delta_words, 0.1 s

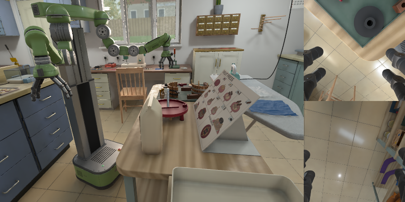R -469 246 725, 0 100 0, 99 0 10, 126, tips 18 -74 147, 18 74 147, -18 74 147, -18 -74 147. L 126 280 1579, 0 100 0, -82 1 -58, 92, tips 18 54 147, 18 -54 147, -18 -54 147, -18 54 147. Base. Camera 462, -1 37 93, 100 3 0

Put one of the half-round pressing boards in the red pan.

R right 5 away 2 tipaway 0i500500500m500500500 L right 5 down 4 away 2 tipaway 0 close 1t500500500i500500499m500500499r500500499 B536534444
